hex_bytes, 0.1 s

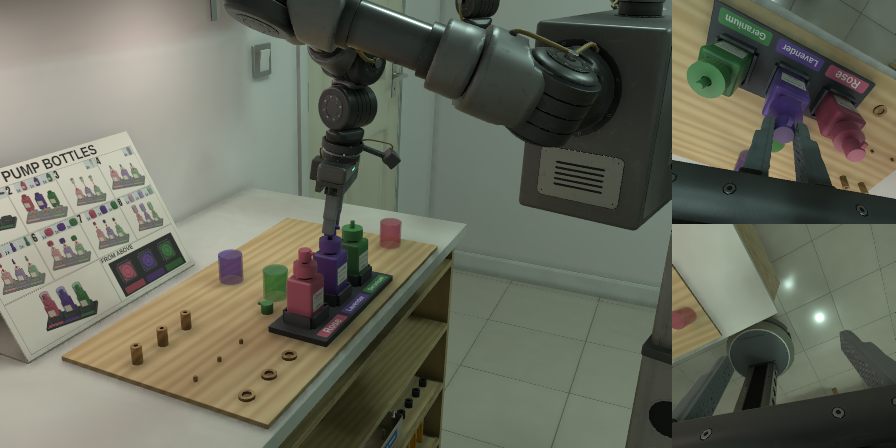R 309 296 1595, 0 100 0, 64 0 77, 110. L -7 432 1128, -13 99 3, -25 0 -97, 21. Base. Camera 595, 0 36 93, 100 0 0

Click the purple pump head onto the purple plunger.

80080080080080080000080C7FF83D800800800E90800800800
